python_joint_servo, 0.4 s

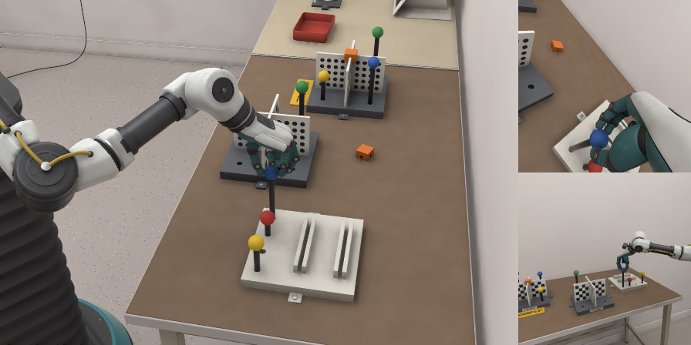R joints 5 54 100 31 -72 40, 460 -532 148, 0 0 -100, 86 -51 0, 24, tips 15 25 125, 24 65 126, 7 65 126, -10 40 66, -22 40 60. Torso joints 431. Base. Camera -172 -1318 901, 48 63 -60, 78 -62 -3
arm.servo_j([0.092, 0.938, 1.743, 0.546, -1.256, 0.703])
arm.gripper.move(0.024)
arm.move_thumb(0.015, 0.025, 0.125)
arm.move_index(0.024, 0.065, 0.126)
arm.move_middle(0.007, 0.065, 0.126)
arm.move_ring(-0.010, 0.040, 0.066)
arm.move_little(-0.022, 0.040, 0.060)
torso.move(0.431)
base.move(0.000, 0.000, 0.000)

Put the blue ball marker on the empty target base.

arm.servo_j([0.092, 0.936, 1.742, 0.545, -1.255, 0.702])
arm.gripper.move(0.006)
arm.move_thumb(0.017, 0.053, 0.116)
arm.move_index(0.022, 0.053, 0.122)
arm.move_middle(0.006, 0.053, 0.121)
arm.move_ring(-0.010, 0.040, 0.063)
arm.move_little(-0.021, 0.040, 0.057)
base.move(0.000, 0.000, 0.001)
